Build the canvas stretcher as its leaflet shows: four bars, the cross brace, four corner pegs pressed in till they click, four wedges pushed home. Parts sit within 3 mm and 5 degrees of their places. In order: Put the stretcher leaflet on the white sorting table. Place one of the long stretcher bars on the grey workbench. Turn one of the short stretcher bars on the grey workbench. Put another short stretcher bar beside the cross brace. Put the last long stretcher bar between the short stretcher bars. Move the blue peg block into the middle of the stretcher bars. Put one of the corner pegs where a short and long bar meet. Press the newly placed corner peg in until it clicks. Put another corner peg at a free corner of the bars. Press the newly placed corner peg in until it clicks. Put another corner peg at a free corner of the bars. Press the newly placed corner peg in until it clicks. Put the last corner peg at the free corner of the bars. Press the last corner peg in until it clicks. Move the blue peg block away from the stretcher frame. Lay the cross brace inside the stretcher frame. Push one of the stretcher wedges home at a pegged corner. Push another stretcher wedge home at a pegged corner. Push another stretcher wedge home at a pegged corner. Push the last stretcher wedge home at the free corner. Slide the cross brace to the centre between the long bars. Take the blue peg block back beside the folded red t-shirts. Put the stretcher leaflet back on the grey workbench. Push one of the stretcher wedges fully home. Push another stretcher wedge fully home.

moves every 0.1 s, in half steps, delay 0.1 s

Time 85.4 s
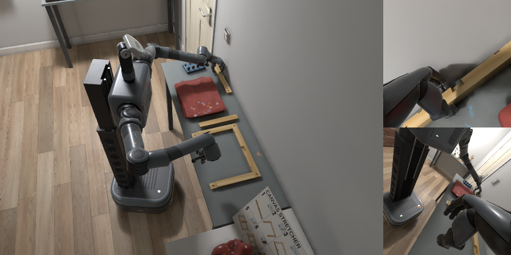C552 R518844468499600501474499597048t516515623i526579625m506579625r484580621e450769414 L554887686511599504405512472035t517479624i526428625m506427625r485428621e440823657

Lt501490498i500504499m500500499r500502499
Lt503474491i499513496m500502497r500502499
Lt505460483i498521494m500507496r500505498
Lt505461483i498522493m500510496r501507498
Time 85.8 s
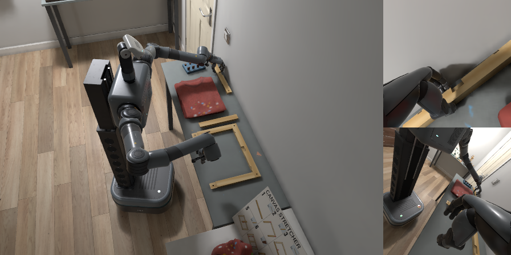C552 R518844468499600501474499597048t516515623i526579625m506579625r484580621e450769414 L554887686511599504405512472031t517476623i526429624m506429624r485429621e440823657

Lt505461483i498525492m500513496
hold
hold
L492474497t505461483e487480510
L485446496
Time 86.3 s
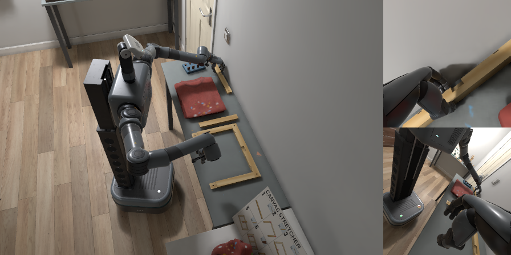C552 R518844468499600501474499597048t516515623i526579625m506579625r484580621e450769414 L554886686511599504405511472030t517475623i526429624m506429624r485430621e440823657

L481426491
L476420480
L479440448
L482466416
